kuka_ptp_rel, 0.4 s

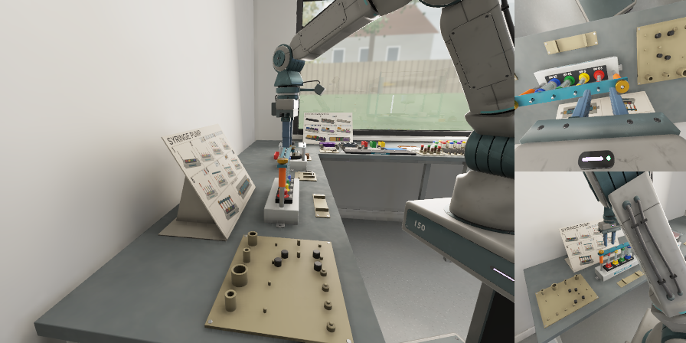R joints -10 32 -61 98 30 69 146, 467 -272 231, -1 1 -100, 42 91 0, 34. Torso joints 492. Camera 679 421 338, -17 -95 -26, -98 18 -1

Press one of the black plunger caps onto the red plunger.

PTP_REL {A1 -9.86, A2 -4.07, A3 4.15, A4 3.69, A5 -4.21, A6 -3.38, A7 -6.96}
